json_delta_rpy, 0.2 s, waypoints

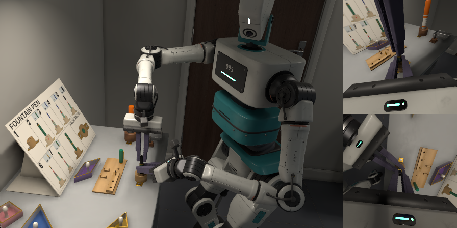R 473 16 100, 0 0 -100, 90 -43 0, 12. L 472 18 53, 41 -78 -47, -89 -46 0, 15. Camera 779 943 782, -36 -82 -45, -93 37 7

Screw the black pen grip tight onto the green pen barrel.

{"right": {"position": {"x": 0.0, "y": 0.0, "z": -1.0}, "rotation": {"roll": 0.0, "pitch": 0.0, "yaw": -26.5}, "grip": 0.06}, "left": {"position": {"x": -0.1, "y": -0.2, "z": -0.3}, "rotation": {"roll": 0.0, "pitch": 0.1, "yaw": 0.0}, "grip": 0.00}}
